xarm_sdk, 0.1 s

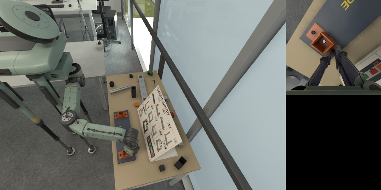R 593 -508 39, 0 0 -100, 68 73 0, 12. Base. Camera 587 -794 939, 12 64 -76, 99 -14 4
arm.set_servo_cartesian([592.9, -508.4, 38.6, -179.9, 0.0, 137.1])
arm.set_gripper_position(82)
base.move(0.0, 0.0, 0.0)

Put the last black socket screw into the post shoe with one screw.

arm.set_servo_cartesian([594.3, -505.4, 38.7, -179.9, 0.0, 163.5])
arm.set_gripper_position(168)
base.move(0.1, 0.0, 0.0)
